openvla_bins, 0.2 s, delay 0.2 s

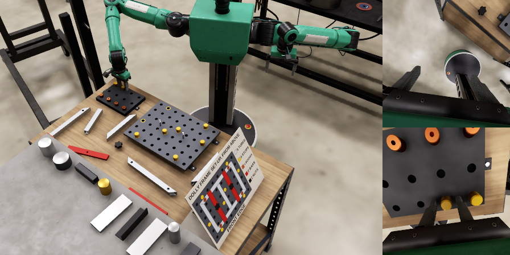R -394 -234 2096, 3 68 73, -80 -42 42, 42. L 418 -266 1698, 2 68 73, -97 -15 17, 110. Base. Camera 1411, -3 -68 -74

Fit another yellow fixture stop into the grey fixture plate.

128 128 128 127 129 128 2 128 128 128 128 128 128 255 128 128 128
